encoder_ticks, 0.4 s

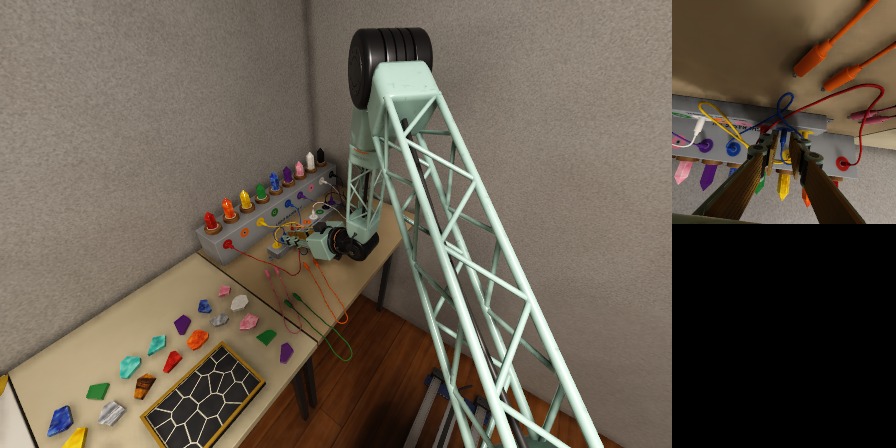R joints -10 57 121 138 63 2, 842 351 64, 56 71 -42, -78 62 0, 22. Torso joints 155. Base. Head -2 40. Camera 65 207 774, 77 -3 -64, -4 -100 0
1933,2700,3421,3614,2769,2067,22,155,0,0,2048,2024,2502

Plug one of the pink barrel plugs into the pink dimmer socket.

1989,2641,3494,3561,2780,2058,22,155,0,0,2048,2025,2502
